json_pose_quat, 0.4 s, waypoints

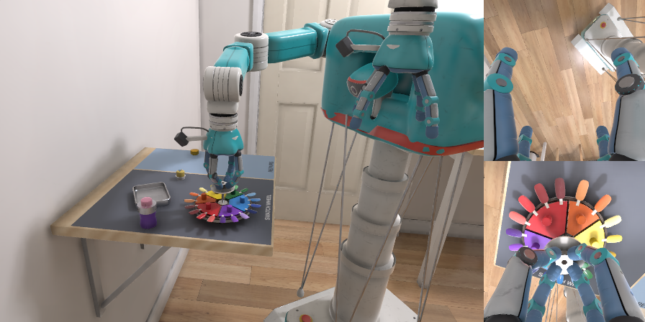R 522 5 77, -1 0 -100, -80 -60 0, 14, tips 0 -14 123, 14 0 123, 0 13 123, -13 0 123. L 323 238 265, -1 0 -100, 0 -100 0, 126, tips 0 73 123, 73 0 123, 0 -73 123, -73 0 123. Base. Camera 750 584 383, -39 -84 -38, -91 41 3
{"right": {"position": [0.522, 0.005, 0.077], "rotation": [0.001, 0.893, -0.449, -0.003], "gripper": 0.014, "thumb": [0.000, -0.014, 0.123], "index": [0.014, 0.000, 0.123], "middle": [0.000, 0.013, 0.123], "ring": [-0.013, 0.000, 0.123]}, "left": {"position": [0.323, 0.238, 0.265], "rotation": [0.002, 1.000, 0.000, -0.003], "gripper": 0.126, "thumb": [0.000, 0.073, 0.123], "index": [0.073, 0.000, 0.123], "middle": [0.000, -0.073, 0.123], "ring": [-0.073, 0.000, 0.123]}, "base": [0.000, 0.000, 0.000]}

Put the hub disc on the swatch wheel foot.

{"right": {"position": [0.521, 0.003, 0.076], "rotation": [0.000, 0.893, -0.450, -0.002], "gripper": 0.001, "thumb": [0.000, -0.002, 0.117], "index": [-0.003, 0.000, 0.114], "middle": [0.001, -0.004, 0.114], "ring": [0.002, 0.000, 0.114]}}
